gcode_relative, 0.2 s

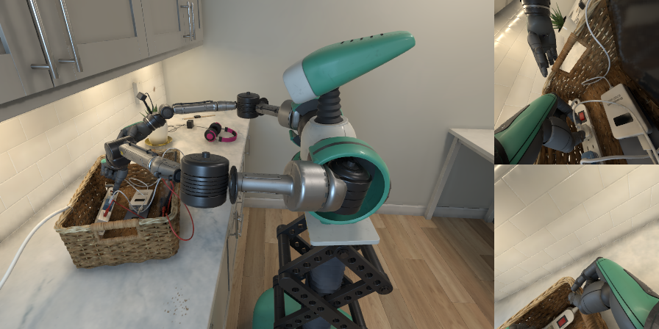R 737 -141 1074, 26 84 -47, 88 -41 -24, 0, tips 15 38 124, 16 55 125, 6 44 74, -10 40 66, -21 39 60. L 690 4 1000, 34 12 -93, -40 92 -2, 3, tips 14 -34 125, 16 -58 126, 7 -45 63, -10 -42 56, -22 -42 51. Base. Camera 214 735 1494, 6 -88 -47, -100 -7 1

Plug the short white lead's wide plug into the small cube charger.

T1 G91 G1 X0.0 Y0.0 Z-3.0
T2 G91 G1 X0.0 Y0.0 Z0.0 A0.0 B0.0 C0.0 S0.0
